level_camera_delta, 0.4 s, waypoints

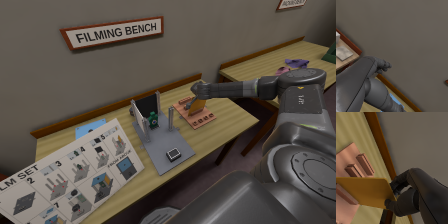R 199 518 639, 49 78 38, -52 -9 85, 7, tips 15 36 124, 24 59 125, 6 56 126, -10 40 66, -22 39 60. L -570 199 115, 31 34 89, 95 -12 -29, 96, tips 15 12 123, 21 -106 124, 4 -106 125, -13 -107 122, -28 -104 102. Base. Head -31 46. Camera 694, 0 72 69, 100 0 0

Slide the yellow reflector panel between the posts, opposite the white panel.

R500500500500500500493t500503500i500493500m500498500r500500500l500500500 L500500500500500500500 B500500500
